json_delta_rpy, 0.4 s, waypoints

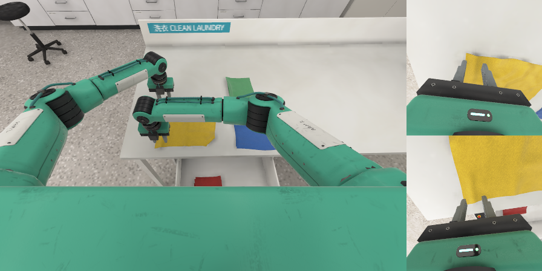R 473 190 839, 0 0 -100, 2 -100 0, 37. L 707 195 837, 0 1 -100, 2 -100 -1, 37. Base. Head 0 60. Camera 123 3 1492, 49 0 -87, 0 -100 0

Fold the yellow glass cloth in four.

{"right": {"position": {"x": 6.6, "y": -99.7, "z": 7.0}, "rotation": {"roll": -0.1, "pitch": 0.1, "yaw": 0.0}, "grip": 0.36}, "left": {"position": {"x": -3.0, "y": -99.5, "z": 6.3}, "rotation": {"roll": 0.0, "pitch": 0.1, "yaw": 0.0}, "grip": 0.36}, "head": {"pan": 0.0, "tilt": -0.1}}
